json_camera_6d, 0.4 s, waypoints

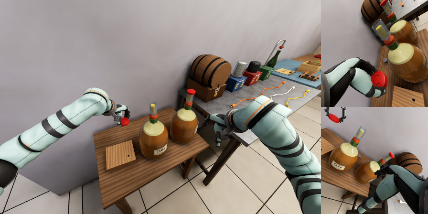R 190 99 435, -2 78 62, -17 -62 77, 81, tips 13 -10 103, 18 89 104, 3 90 105. L -177 66 558, -2 78 63, -32 59 -74, 40, tips 13 -12 104, 18 -65 105, 3 -64 105. Base. Camera 1388, 2 -78 -63
{"right": {"position": [0.190, 0.099, 0.435], "rotation": [-0.986, 0.088, -0.142, -0.166, -0.617, 0.769], "gripper": 0.081, "thumb": [0.013, -0.010, 0.103], "index": [0.018, 0.089, 0.104], "middle": [0.003, 0.090, 0.105]}, "left": {"position": [-0.177, 0.066, 0.558], "rotation": [0.947, 0.217, -0.238, -0.322, 0.588, -0.742], "gripper": 0.040, "thumb": [0.013, -0.012, 0.104], "index": [0.018, -0.065, 0.105], "middle": [0.003, -0.064, 0.105]}, "base": [0.000, 0.000, 0.000]}

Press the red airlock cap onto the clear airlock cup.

{"right": {"position": [0.190, 0.099, 0.435], "rotation": [-0.986, 0.087, -0.143, -0.166, -0.617, 0.769], "gripper": 0.081, "thumb": [0.013, -0.010, 0.103], "index": [0.018, 0.089, 0.104], "middle": [0.003, 0.090, 0.105]}, "left": {"position": [-0.081, -0.035, 0.523], "rotation": [0.946, 0.217, -0.240, -0.323, 0.588, -0.742], "gripper": 0.026, "thumb": [0.014, -0.028, 0.102], "index": [0.017, -0.053, 0.103], "middle": [0.003, -0.058, 0.104]}, "base": [0.000, 0.000, 0.000]}
